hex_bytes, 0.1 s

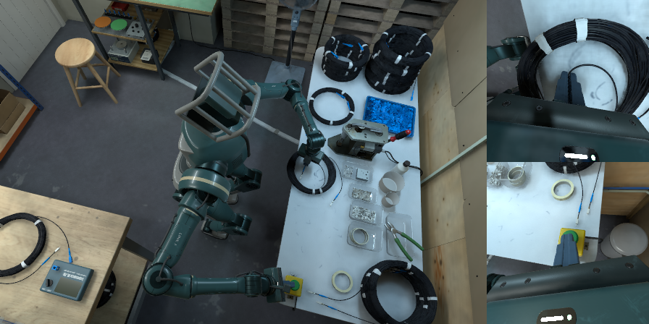R 175 1180 74, 71 70 5, 8 -1 -100, 0. L 309 1291 636, 0 100 0, 87 0 -49, 3. Base. Camera 2053, 0 90 44, 100 0 0

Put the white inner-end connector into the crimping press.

800800800800800800FEC800800800800800800FFE800800800
